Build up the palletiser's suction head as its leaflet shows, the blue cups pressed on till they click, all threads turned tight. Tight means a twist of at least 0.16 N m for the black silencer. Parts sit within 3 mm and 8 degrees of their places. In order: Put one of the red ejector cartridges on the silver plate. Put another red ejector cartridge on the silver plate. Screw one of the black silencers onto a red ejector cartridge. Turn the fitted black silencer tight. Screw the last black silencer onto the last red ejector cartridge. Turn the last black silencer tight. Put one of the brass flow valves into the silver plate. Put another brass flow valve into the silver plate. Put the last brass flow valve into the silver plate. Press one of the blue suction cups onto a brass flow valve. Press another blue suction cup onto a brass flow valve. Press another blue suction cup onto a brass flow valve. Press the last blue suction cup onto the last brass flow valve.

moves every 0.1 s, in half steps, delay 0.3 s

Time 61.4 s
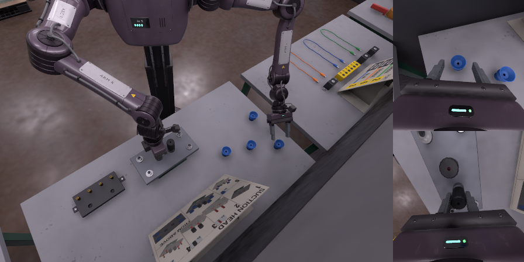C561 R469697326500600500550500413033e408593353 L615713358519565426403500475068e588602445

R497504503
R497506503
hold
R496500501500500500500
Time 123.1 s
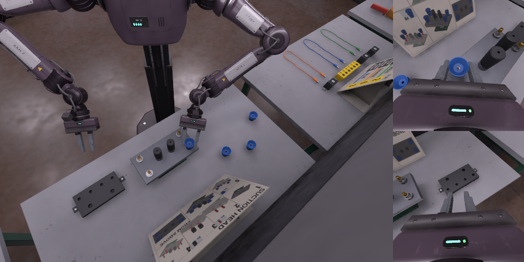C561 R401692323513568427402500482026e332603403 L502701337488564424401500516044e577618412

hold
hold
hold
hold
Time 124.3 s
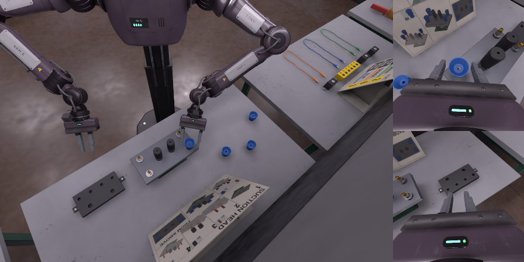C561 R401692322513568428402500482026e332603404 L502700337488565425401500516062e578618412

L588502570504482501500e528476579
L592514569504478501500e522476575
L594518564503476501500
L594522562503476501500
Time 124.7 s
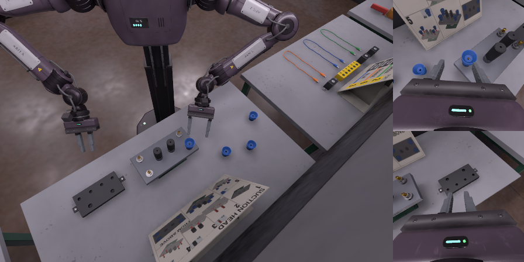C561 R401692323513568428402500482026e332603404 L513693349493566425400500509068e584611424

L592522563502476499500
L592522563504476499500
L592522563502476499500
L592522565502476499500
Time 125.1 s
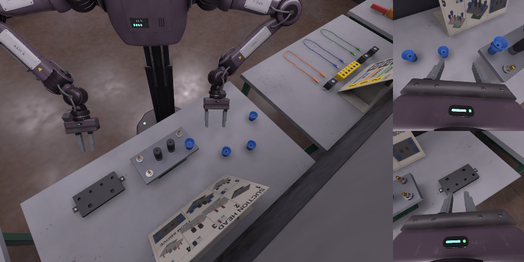C561 R401692323513568428402500482026e332603404 L534698363505568427400498491068e588606440

L592520565502476499500
L592520563500476500500
L592522563499476498500
L590524563499476498500
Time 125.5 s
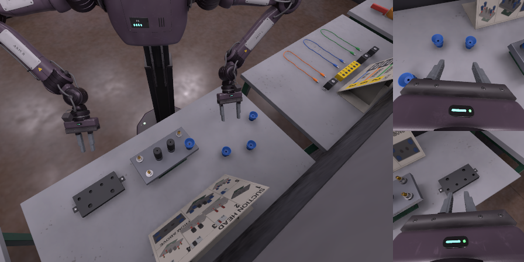C561 R401692323513568428402500482026e332603404 L554703377519570431404499473068e588600452

L587526562499476498500e501492502
L580526558499478498500e501498496
L558524542499484498500
L536520526499490498500
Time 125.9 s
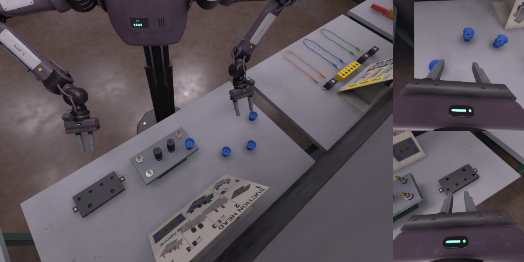C561 R401692323513568428402500482026e332603403 L575708391531569435410500456068e587596458

L517512513
hold
L498498501500500500500
hold
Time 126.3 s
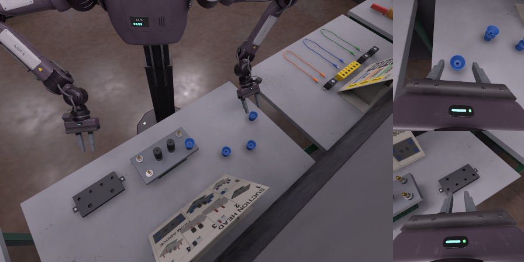C561 R401692323513568428402500482026e332602403 L586713399539569438415500447068e588596457

L498500501
L503514495
L508528487
L510534480
L510534480500500500460e498530480
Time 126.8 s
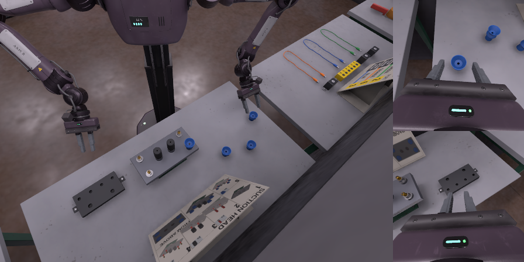C561 R401692323513568428402500482026e332602403 L586714399539569438415500447068e588597456

L508528485500500500460
L504520494500500500460
L503508497500500500460
L500502500500500500460
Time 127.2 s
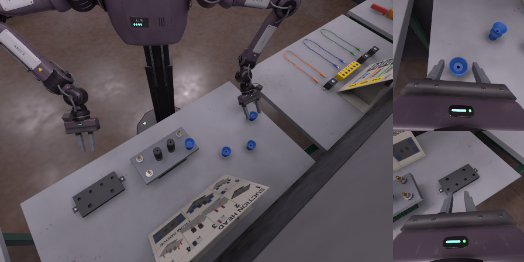C561 R401692322513568428402500482026e332603403 L589722394539569438415500447068e588603451

L499500503500500500490
L499500503500500500490
L499500503500500500490
hold
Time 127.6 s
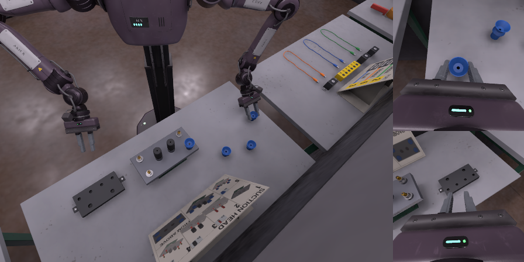C561 R401692323513568428402500482026e332603403 L590723393539568438415500447044e588605450

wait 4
L487480492503504501500
L470462478504510501500
L446456456504520501500
L426458440505528503500
L417462432507534502500
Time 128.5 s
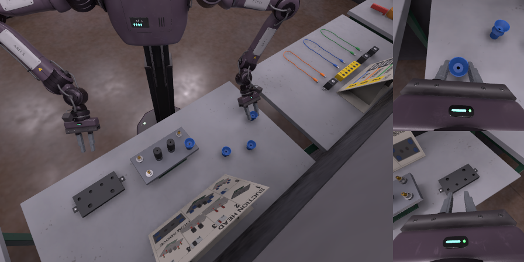C561 R401692323513568428402500482026e332603403 L588722393538569438415500448044e588604451

L413468432507536502500
L411470434505536503500
L408470437503536503500
L406470444503536503500
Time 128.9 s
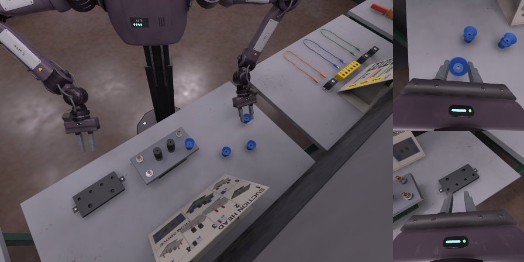C561 R401692323513568428402500482026e332603403 L574713380525572435406501466044e588598454

L402470450503534501500
L398468457501536502500
L396468464499536503500
L394468471497536503500
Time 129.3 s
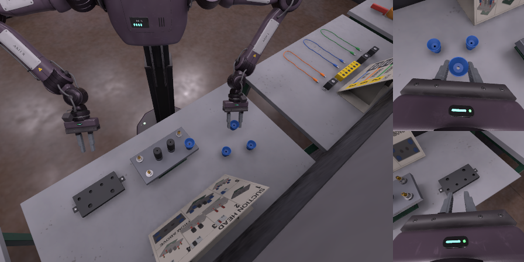C561 R401692323513568428402500482026e332603403 L554707366505575434400500492044e588600451

L392470478497536503500e499516456
L391470487497534503500
L390468491494534502500
L387472496492534502500
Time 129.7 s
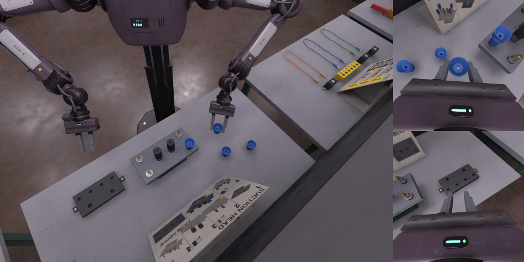C561 R401692323513568428402500482026e332603403 L531700357486574434402499520044e588604445

L388476498492534502500
L399488499493528504500
L415500496495520504500
L449516500496510501500
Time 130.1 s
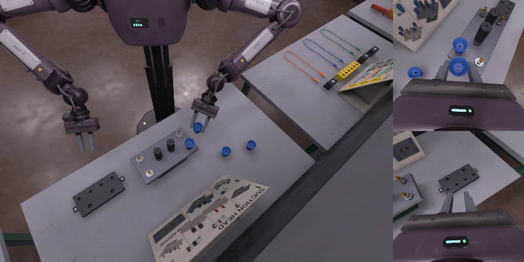C561 R401692323513568428402500482026e332603404 L507694354468571438411499545044e587608434

L484526503
L501520504
hold
hold
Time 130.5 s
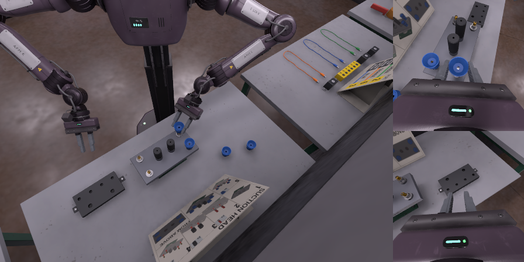C561 R401692322513568428402500482026e332603404 L488694353457568441419500558044e583615424

hold
hold
hold
hold
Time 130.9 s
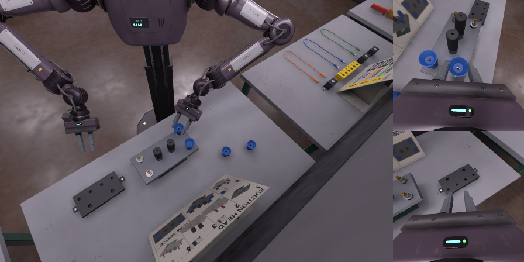C561 R401692323513568428402500482026e332603404 L488696353457568441419500558044e583617423

hold
L500498500
hold
L501500502500502500500
hold
L501502504
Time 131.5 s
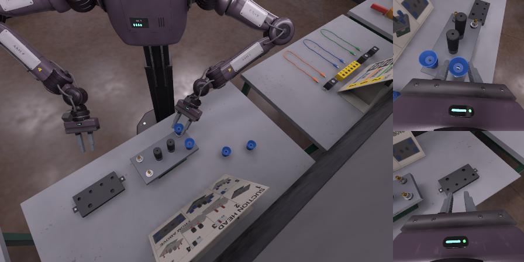C561 R401692323513568428402500482026e332603404 L488696353457568441419500558044e583617423

L502506506
L502506506
L501504504
hold
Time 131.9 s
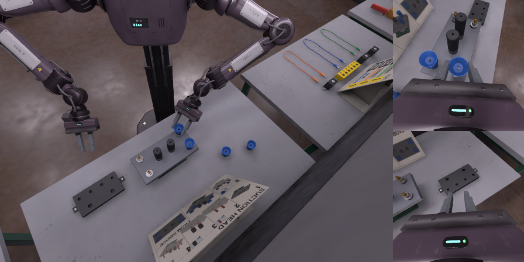C561 R401692323513568428402500482026e332603404 L488697353457568441419500559044e583617423

L501500502
L500502500
hold
L501502502
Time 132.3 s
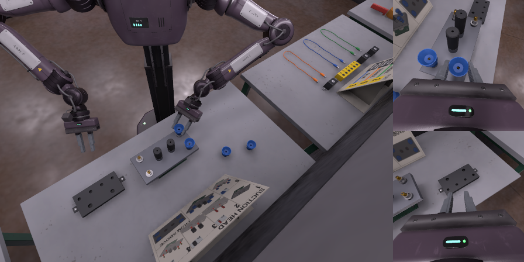C561 R401692323513568428402500482026e332603404 L489698353457568441419500559044e582617423

L501504504
L501504504
hold
hold
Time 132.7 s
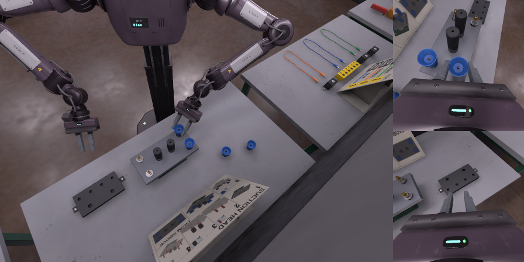C561 R401692323513568428402500482026e332603404 L488699353457568441419500559044e582617423

hold
hold
hold
L499500504
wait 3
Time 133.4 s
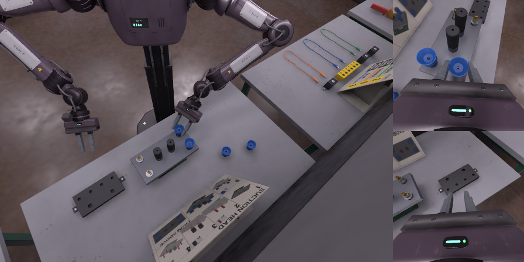C561 R401692323513568428402500482026e332603404 L489699353457568441419500559044e582618423

L501506502
L501514504
L501516504
L501516504
hold
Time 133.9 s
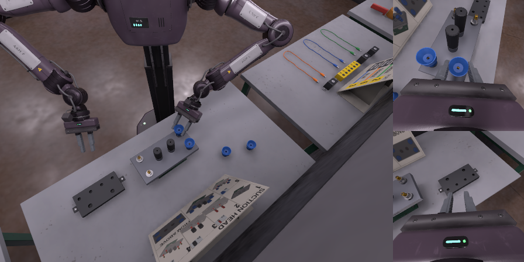C561 R401692323513568428402500482026e332603404 L488700353457568441419500559044e582618423

hold
L502506506
L502498506501500497518
L502496506
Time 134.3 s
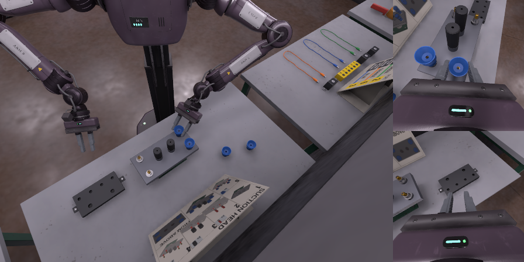C561 R401692323513568428402500482026e332603403 L488701353456567440419500559044e582619423

hold
hold
hold
L500498500
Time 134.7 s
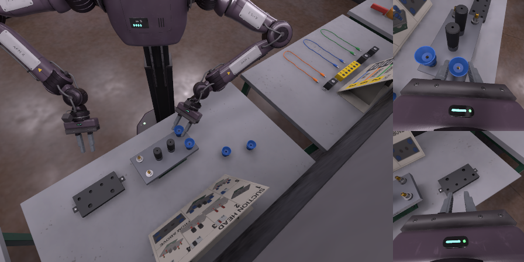C561 R401692322513568428402500482026e332603404 L488701353457568441419500559044e582619423

hold
hold
hold
hold
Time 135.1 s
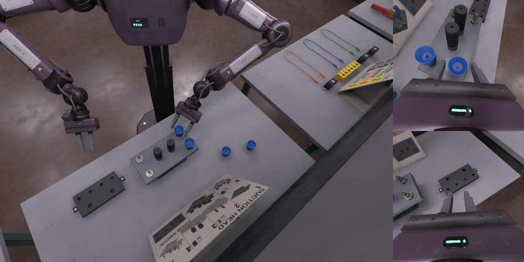C561 R401692323513568428402500482026e332603404 L488701354457568441419500559062e582619423

L508476512
L521456519500498500506
L552460517500494500500
L584476513502490499500
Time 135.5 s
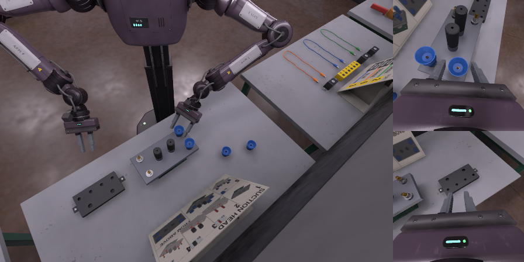C561 R401692323513568428402500482026e332603404 L489700354457568441419500559062e582619423

L601492507500484500500
L606504504500480500500
L606510502500478500500
L604512498500478500500
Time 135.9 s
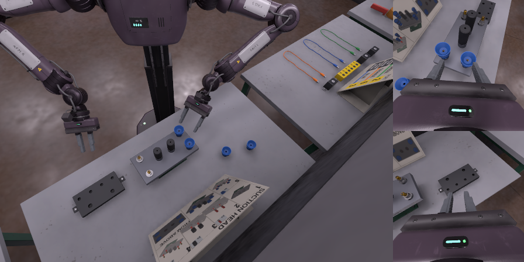C561 R401692323513568428402500482026e332603404 L502693357461569439416500554068e587610434

L604514498497478499500
L604514498497478499500
L605514500498478501500
L604514498498478501500
